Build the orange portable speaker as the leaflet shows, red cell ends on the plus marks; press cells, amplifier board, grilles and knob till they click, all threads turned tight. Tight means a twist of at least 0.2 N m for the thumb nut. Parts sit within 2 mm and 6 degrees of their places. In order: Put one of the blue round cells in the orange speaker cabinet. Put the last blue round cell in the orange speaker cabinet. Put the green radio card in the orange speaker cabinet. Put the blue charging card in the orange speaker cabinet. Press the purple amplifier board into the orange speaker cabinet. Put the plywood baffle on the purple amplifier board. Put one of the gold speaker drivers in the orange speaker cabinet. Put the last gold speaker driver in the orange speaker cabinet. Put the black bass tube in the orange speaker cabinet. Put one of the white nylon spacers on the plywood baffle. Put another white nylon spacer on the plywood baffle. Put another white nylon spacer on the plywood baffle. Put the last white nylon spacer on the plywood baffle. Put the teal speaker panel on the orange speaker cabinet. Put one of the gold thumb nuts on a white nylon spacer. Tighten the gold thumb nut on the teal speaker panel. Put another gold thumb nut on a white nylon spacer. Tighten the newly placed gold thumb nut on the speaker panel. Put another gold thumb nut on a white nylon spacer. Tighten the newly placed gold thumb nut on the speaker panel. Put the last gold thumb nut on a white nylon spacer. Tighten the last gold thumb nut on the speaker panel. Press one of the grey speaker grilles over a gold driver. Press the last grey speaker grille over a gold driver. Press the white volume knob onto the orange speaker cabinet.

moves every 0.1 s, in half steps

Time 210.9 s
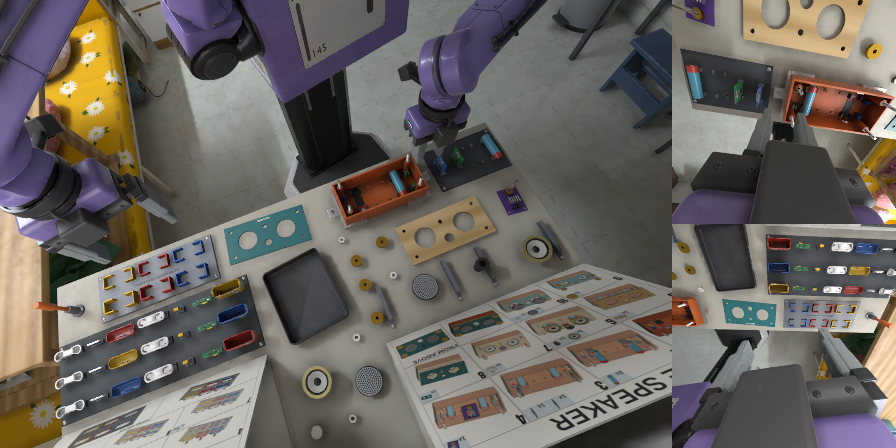C568 R419603288500600500416500445094e458532361 L533646343500600500406500465032e587568403

L639520556
L641522557500498500500
L638522558
L633524555
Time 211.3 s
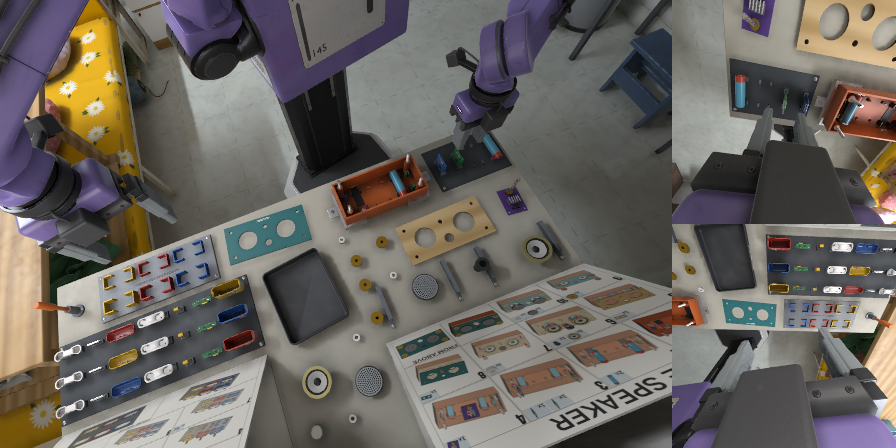C568 R419603288500600500416500445094e458532361 L554648352499600499407499465032e598570420

L614534549
L592544538502500498500
L560552526
L534548514
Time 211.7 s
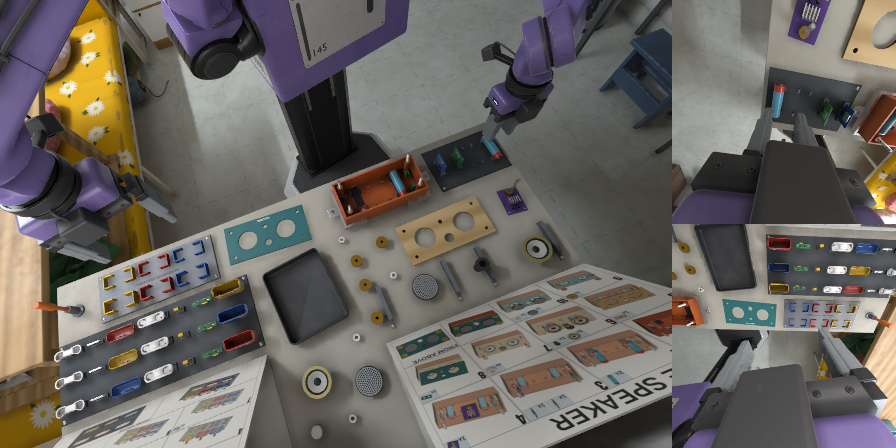C568 R419602288500600500416500445094e458532361 L570654358499600500407499464032e602574432

L515534507
hold
hold
hold
